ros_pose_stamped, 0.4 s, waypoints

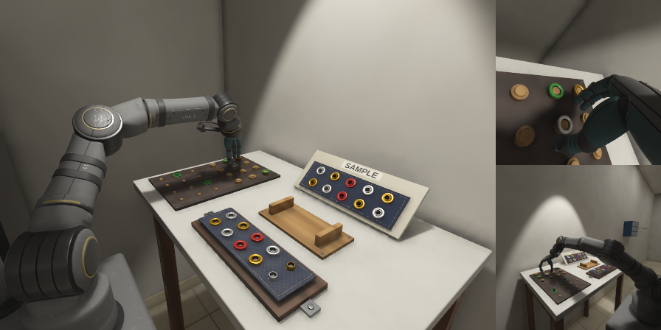R 564 264 35, 0 0 -100, 77 64 0, 53, tips 12 7 105, 18 72 106, 4 73 105. Base. Camera 106 -458 359, 54 75 -38, 81 -58 0
pose: {position: {x: 0.5640, y: 0.2640, z: 0.0350}, orientation: {x: -0.424, y: -0.906, z: 0.002, w: 0.001}}
gripper: {position: 0.0529}
thumb: {thumb_x: 0.0125, thumb_y: 0.0070, thumb_z: 0.1047}
index: {index_x: 0.0179, index_y: 0.0723, index_z: 0.1056}
middle: {middle_x: 0.0037, middle_y: 0.0727, middle_z: 0.1052}
base: {forward: 0.0000, left: 0.0000, turn_left: 0.000}

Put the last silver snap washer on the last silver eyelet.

pose: {position: {x: 0.5645, y: 0.2631, z: 0.0310}, orientation: {x: -0.420, y: -0.908, z: 0.004, w: 0.001}}
gripper: {position: 0.0509}
thumb: {thumb_x: 0.0124, thumb_y: 0.0093, thumb_z: 0.1047}
index: {index_x: 0.0179, index_y: 0.0699, index_z: 0.1056}
middle: {middle_x: 0.0037, middle_y: 0.0696, middle_z: 0.1052}
base: {forward: 0.0000, left: 0.0001, turn_left: 0.000}
